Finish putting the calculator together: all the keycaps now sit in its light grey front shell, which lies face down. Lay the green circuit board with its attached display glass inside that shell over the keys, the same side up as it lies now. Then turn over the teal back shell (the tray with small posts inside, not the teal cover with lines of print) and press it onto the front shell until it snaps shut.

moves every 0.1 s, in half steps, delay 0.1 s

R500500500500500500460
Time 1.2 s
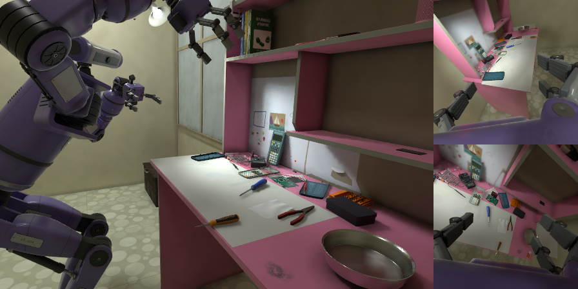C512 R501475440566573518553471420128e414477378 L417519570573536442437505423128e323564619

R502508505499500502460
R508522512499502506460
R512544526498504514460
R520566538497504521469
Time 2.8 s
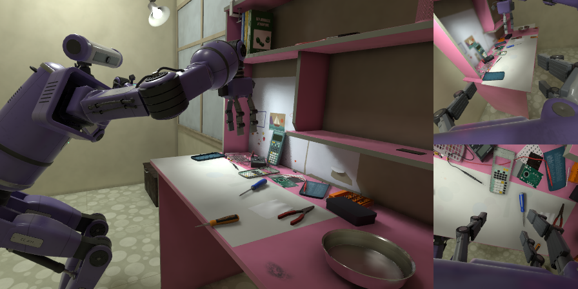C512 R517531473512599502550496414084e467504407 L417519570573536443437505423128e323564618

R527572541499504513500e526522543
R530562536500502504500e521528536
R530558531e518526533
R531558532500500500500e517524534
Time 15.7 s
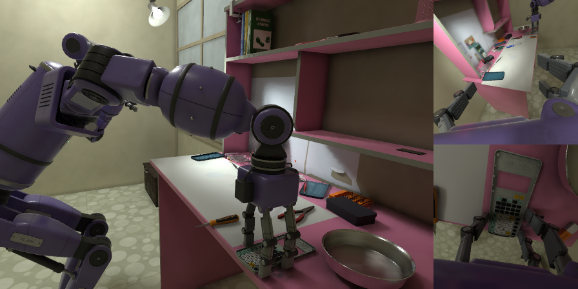C512 R522576365499600499547499412081e443494385 L417519570573536442437505423128e323564618

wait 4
R500500500500500500494
hold
hold
hold
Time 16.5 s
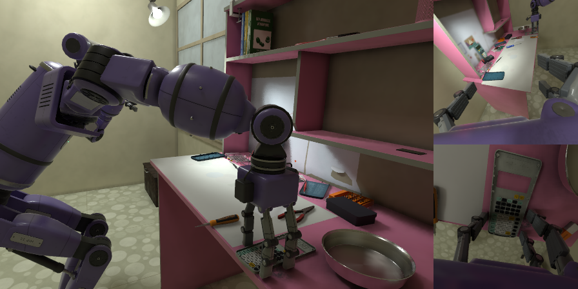C512 R522576365499600499547499412082e442494384 L417519570573536442437505423128e323564618

hold
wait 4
R500500500500500500505
hold
hold
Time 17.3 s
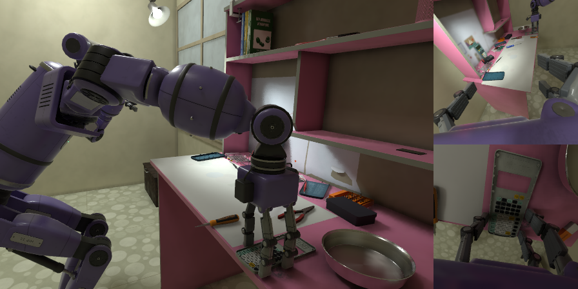C512 R522576365499600499547499412076e442494384 L417519570573536442437505423128e323564618

hold
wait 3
R500498500
R500494500
R500490500
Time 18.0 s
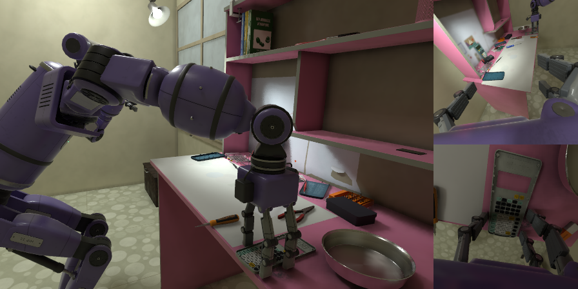C512 R522576365499600499547499412081e442494384 L417519570573536442437505423128e323564618

R500484500
R500478500
R500472500
R500470500
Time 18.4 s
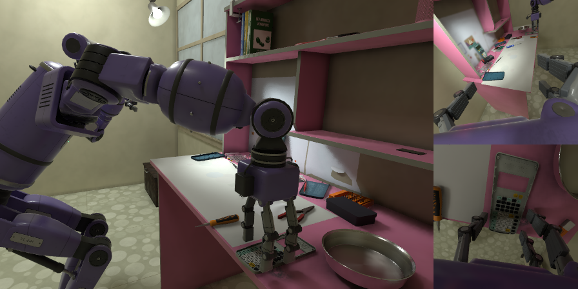C512 R522572365499600499547499412081e442494384 L417519570573536442437505423128e323564618

R500470500
R500474500
R500482500
hold
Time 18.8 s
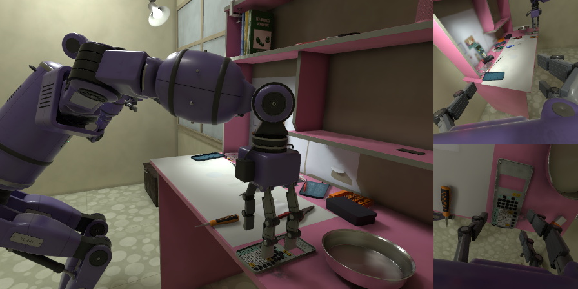C512 R522565365499600499547499412081e440493383 L417519570573536442437505423128e323564618

hold
hold
R500496513500500500460
R501492531500500500460
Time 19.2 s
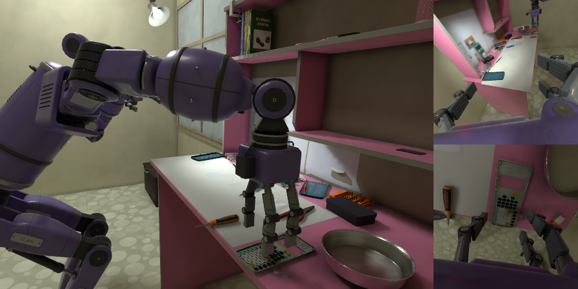C512 R522565365499600499547499412081e440493383 L417519570573536442437505423128e323564618

R502488554501500498460
R503486570501496498500
R506486582501488498460
R510490588499482497470e500504500
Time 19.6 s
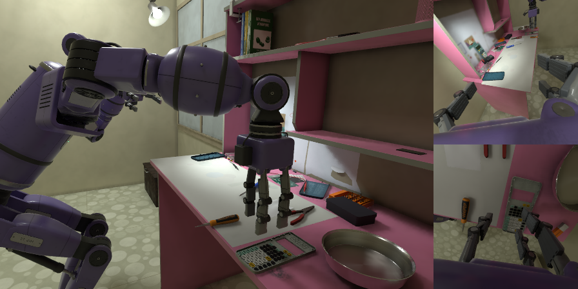C512 R522562378501600499549498413051e438491382 L417519570573536442437505423128e323564618

R511496591500474496500
R513500592502468492500
R513500590500466491500
R513500590500464491500
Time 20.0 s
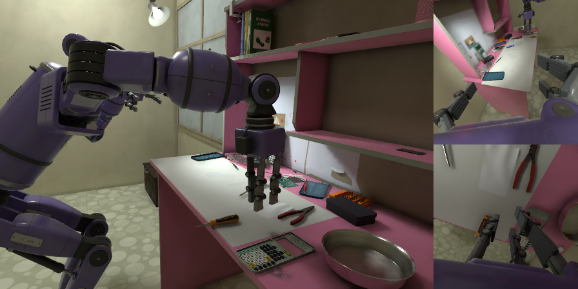C512 R525561398506600498566495425030e439492383 L417519570573536442437505423128e323564618

R514500593500464491500
R514502593499464493500
R513500592501464494500
R513500592502466492500
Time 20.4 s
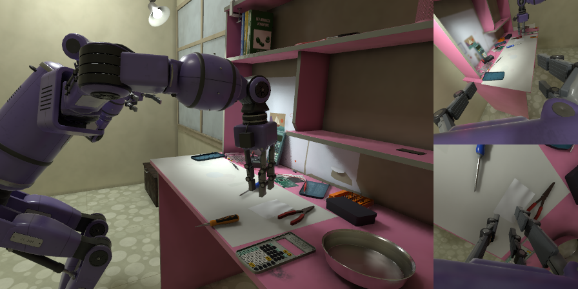C512 R528561419512599499584489447030e443492385 L417519570573536442437505423128e323564618

R513500590500466491500
R513500590500464491500
R514500593500464491500
R513500590500466491500
